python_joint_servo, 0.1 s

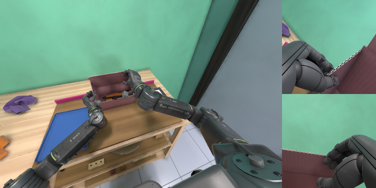R joints 46 40 -51 129 -12 -66 94, 566 -92 245, 76 41 -50, 64 -33 70, 24, tips 12 21 104, 18 58 105, 3 58 105, -10 58 102, -23 60 92. L joints 41 24 -61 96 -46 -71 166, 645 96 139, 92 -38 -2, -38 -91 -16, 0, tips 13 -33 104, 17 -46 105, 4 -45 106, -11 -43 102, -23 -40 92. Torso joints 648. Base. Camera 131 -28 525, 70 -25 -67, -33 -94 0
right.servo_j([0.804, 0.698, -0.885, 2.245, -0.217, -1.160, 1.647])
right.gripper.move(0.024)
right.move_thumb(0.012, 0.021, 0.104)
right.move_index(0.018, 0.058, 0.105)
right.move_middle(0.003, 0.058, 0.105)
right.move_ring(-0.010, 0.058, 0.102)
right.move_little(-0.023, 0.060, 0.092)
left.servo_j([0.713, 0.418, -1.056, 1.684, -0.798, -1.242, 2.893])
left.gripper.move(0.000)
left.move_thumb(0.013, -0.033, 0.104)
left.move_index(0.017, -0.046, 0.105)
left.move_middle(0.004, -0.045, 0.106)
left.move_ring(-0.011, -0.043, 0.102)
left.move_little(-0.023, -0.040, 0.092)
torso.move(0.648)
base.move(0.000, 0.000, 0.000)

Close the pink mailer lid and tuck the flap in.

right.servo_j([1.050, 0.645, -0.992, 2.155, -0.049, -1.178, 1.334])
right.move_middle(0.003, 0.057, 0.105)
left.servo_j([0.714, 0.422, -1.058, 1.685, -0.785, -1.234, 2.884])
left.move_thumb(0.014, -0.047, 0.099)
left.move_index(0.017, -0.037, 0.102)
left.move_middle(0.004, -0.039, 0.102)
left.move_ring(-0.011, -0.044, 0.102)
